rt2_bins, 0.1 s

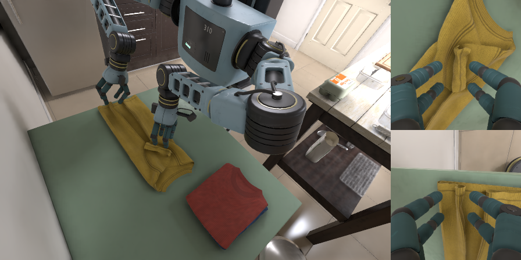R 406 -140 57, 34 0 -94, -94 -1 -34, 37, tips 19 -26 131, 19 27 131, -19 26 131, -19 -26 131. L 347 140 67, 20 16 -97, 77 59 26, 37, tips 19 26 131, 19 -27 131, -19 -27 131, -19 27 131. Base. Camera 568 471 596, -49 -43 -76, -77 62 14

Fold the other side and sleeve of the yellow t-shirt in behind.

0 128 128 129 128 138 128 172 128 128 128 128 128 128 128 128 128 128 128 128 128 128 129 123 135 128 172 128 128 128 128 128 128 128 128 128 128 128 128 128 128 128
